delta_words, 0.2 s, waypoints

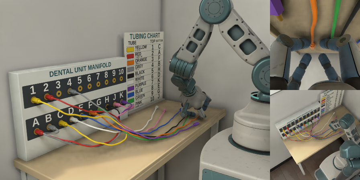R 282 363 1150, 40 70 59, -31 -50 81, 33, tips 0 -27 157, 27 0 157, 0 25 158, -25 0 158. Camera 1212, 0 23 97, 100 1 0

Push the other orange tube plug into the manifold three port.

R down 1 ccw 1 close 7t500503499i495500498m500493497r507500497
